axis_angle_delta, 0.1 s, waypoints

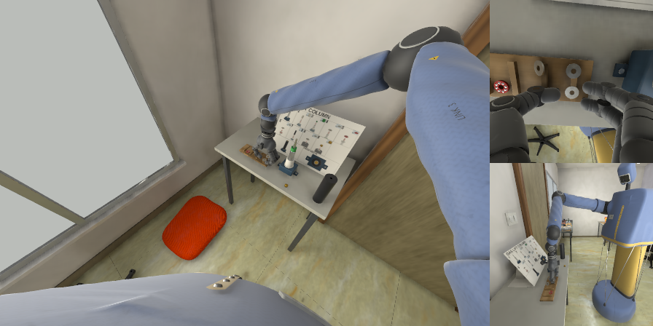R 789 111 20, 0 -1 -100, -38 -92 1, 33, tips 0 -29 158, 15 27 160, -15 27 160. Base. Camera 133 22 717, 64 20 -74, 30 -95 0

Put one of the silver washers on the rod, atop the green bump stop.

position: 0.0 0.0 -0.3; rotation: 0.03 -0.99 -0.10 0.1; gripper: 3.4; thumb: 0.0 0.0 0.0; index: 0.0 0.0 0.0; middle: 0.0 0.0 0.0
base: 0.0 0.1 0.0
